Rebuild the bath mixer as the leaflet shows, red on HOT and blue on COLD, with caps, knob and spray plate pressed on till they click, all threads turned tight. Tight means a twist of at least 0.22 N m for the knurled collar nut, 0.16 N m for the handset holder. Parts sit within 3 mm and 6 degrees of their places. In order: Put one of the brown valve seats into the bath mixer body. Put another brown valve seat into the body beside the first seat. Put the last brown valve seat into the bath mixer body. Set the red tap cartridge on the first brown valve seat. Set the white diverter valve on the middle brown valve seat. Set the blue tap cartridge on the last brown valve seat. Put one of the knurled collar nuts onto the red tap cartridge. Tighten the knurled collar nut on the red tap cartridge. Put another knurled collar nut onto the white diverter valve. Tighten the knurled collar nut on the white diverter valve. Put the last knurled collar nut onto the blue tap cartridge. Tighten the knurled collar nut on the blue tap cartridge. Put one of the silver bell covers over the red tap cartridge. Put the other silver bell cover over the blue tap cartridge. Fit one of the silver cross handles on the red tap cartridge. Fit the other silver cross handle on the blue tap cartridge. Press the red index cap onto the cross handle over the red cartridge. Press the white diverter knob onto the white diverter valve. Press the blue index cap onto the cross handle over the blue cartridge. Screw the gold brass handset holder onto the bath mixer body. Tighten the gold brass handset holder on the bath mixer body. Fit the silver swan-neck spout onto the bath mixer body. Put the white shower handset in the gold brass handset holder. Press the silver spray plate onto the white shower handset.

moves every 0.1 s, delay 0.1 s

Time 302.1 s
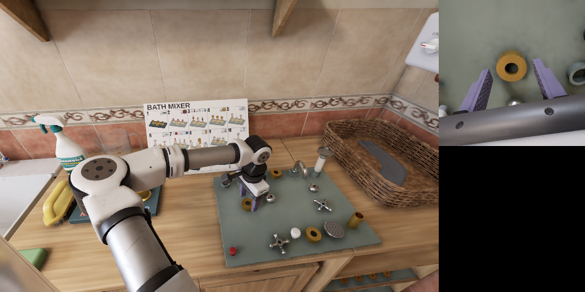C537 R524641353500600500453500588058e446567310 E528537

R500507500
hold
hold
R500499500500500500460
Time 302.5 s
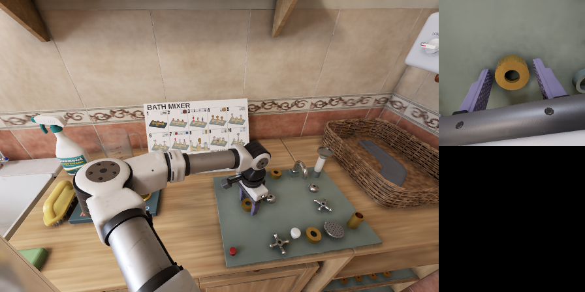C537 R525643353500600500453500588058e446568310 E528537

R500499500500500500460
R500500500500500500460
hold
hold
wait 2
